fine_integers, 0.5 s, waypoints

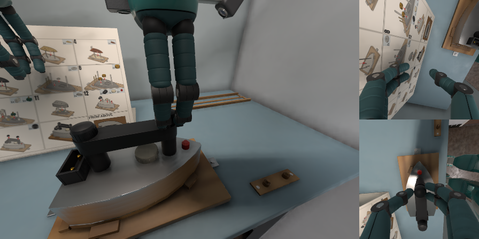R 347 -16 150, 0 0 -100, -99 -14 0, 23, tips 0 -20 145, 12 20 147, -12 20 147. L 476 242 192, 0 0 -100, -93 -36 -1, 40, tips 0 30 146, 12 -27 146, -12 -28 147. Base. Head -8 32. Camera 196 -12 226, 84 -12 -53, -14 -99 0
34680,-1631,14956,-23679,20601,-7,2280,0,-1994,14530,1152,2007,14681,-1151,1984,14745,47599,24187,19151,-25847,17750,-19,4007,0,2951,14552,1152,-2747,14619,-1152,-2785,14654,0,0,0,-1395,5575

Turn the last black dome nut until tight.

34481,-1461,14942,-30876,5213,40,2471,0,-2094,14530,1151,2020,14676,-1151,2084,14645,47609,24191,19147,-25848,17750,-14,4051,0,2994,14545,1151,-2764,14617,-1152,-2803,14652,-2,2,1,-1412,5558
